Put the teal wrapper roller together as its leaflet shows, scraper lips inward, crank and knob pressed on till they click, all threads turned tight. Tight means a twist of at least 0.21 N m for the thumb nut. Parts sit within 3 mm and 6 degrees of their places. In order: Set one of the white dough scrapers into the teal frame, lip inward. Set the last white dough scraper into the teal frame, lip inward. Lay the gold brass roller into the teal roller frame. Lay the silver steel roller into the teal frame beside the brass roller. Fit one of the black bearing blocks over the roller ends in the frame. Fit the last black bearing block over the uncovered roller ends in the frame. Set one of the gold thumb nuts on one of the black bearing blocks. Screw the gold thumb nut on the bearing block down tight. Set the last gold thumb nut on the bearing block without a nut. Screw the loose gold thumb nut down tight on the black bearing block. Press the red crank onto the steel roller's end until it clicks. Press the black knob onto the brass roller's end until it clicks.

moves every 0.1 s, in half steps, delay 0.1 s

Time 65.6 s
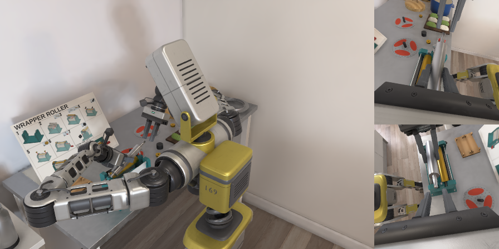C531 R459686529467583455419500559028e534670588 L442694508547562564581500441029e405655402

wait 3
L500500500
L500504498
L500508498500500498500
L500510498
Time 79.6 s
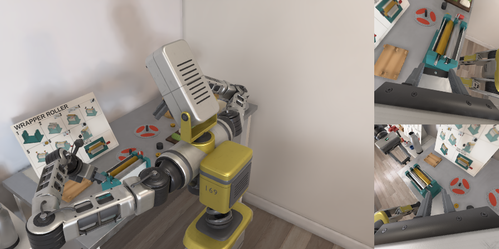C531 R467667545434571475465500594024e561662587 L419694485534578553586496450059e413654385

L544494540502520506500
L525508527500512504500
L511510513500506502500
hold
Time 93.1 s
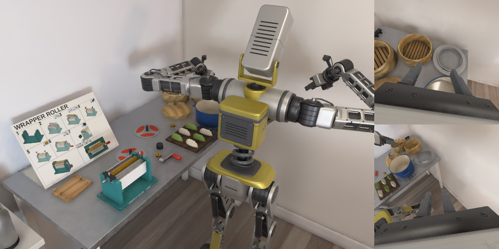C531 R649657599471571565591500540024e696651507 L539686687539571559584500445070e461651610

B560500502
B555500502
B550500502
B544500502
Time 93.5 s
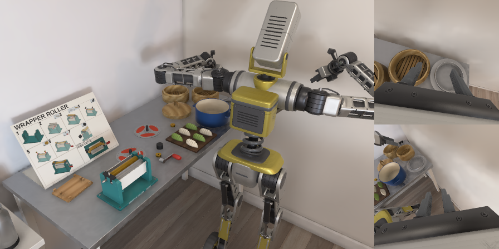C531 R662657620471571564591501541024e710651529 L551686708538571559584500446070e474651631

B538500502
B531500501
B523500501
B515500501
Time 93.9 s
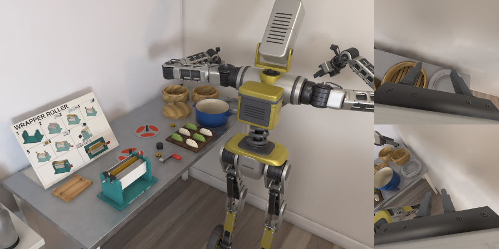C531 R669657633470571564591501541024e717651542 L558686720538571559584500446070e481651642

B507500500
hold
hold
hold
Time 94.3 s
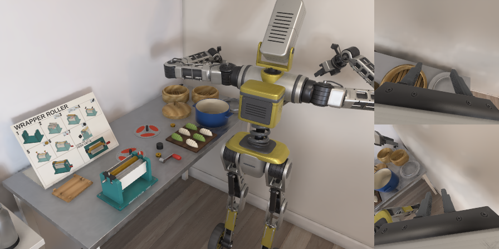C531 R670656634470571564591500541024e718651543 L559686721538571559584500446070e482651644

hold
L483508517498490500510
L464516534498478500500
L450524548498472502500
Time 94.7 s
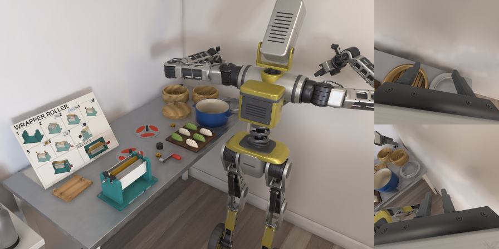C531 R670656634470571564591500541024e718651543 L555687725533572561588499453080e482651644

L441526553498466502500
L437528555498464502500
L437528555500464502500
L439528553500462500500
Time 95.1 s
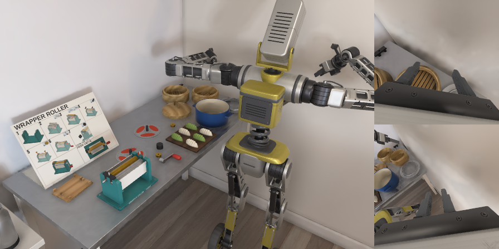C531 R670656634470571564591500541024e718651543 L542694737515573567597500477080e484650648

L440528551500462500500
L440528549500464502500
L442528547500464502500
L444528545502464502500
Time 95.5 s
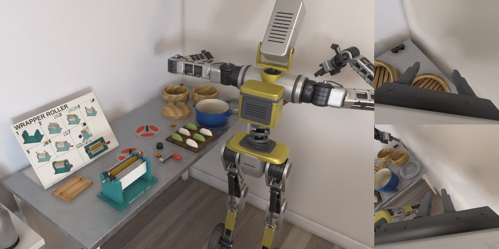C531 R670656634470571564591500541024e718651543 L529700748496573568600501506080e487649655

L444528543502464502500
L446526541502464500500
L448524540502464500500
L452524538500464500500
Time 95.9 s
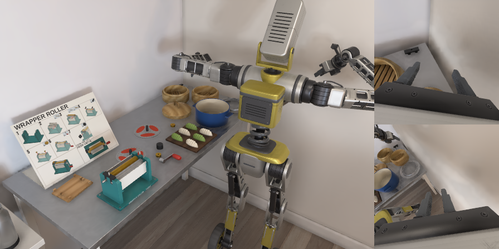C531 R670656634470571564591500541024e718651543 L517706758477572565594501533080e493648663

L452524536500464500500
L454526536502464500500e540498546
L456528532502464502500e546498548
L463526530502466502500
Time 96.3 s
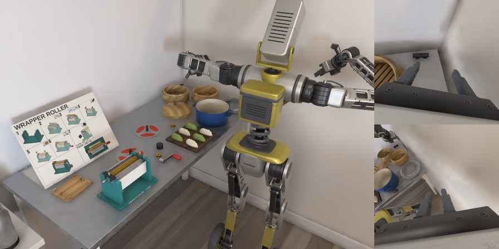C531 R670656634471571564591500541024e718651543 L507712766460572557582501557080e502648672

L467528524502470500500
L477526517502478500500
L486522509502484500500
L494512504
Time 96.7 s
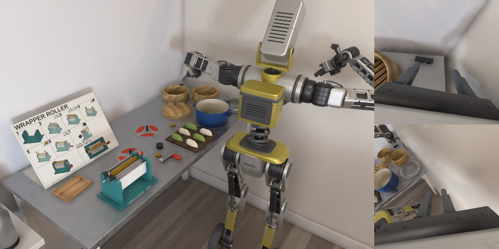C531 R670656634470571564591500541024e718651543 L502717770450571549570500572080e511651679

hold
L500500500
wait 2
L476502495500498500500
L452504490500496500500
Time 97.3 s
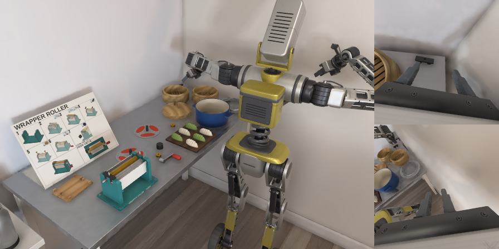C531 R670656634470571564591500541024e718651543 L501718770450571549569500572080e510651678

L444514489500496500500
L450524496500496500500
L466534504
L479540511
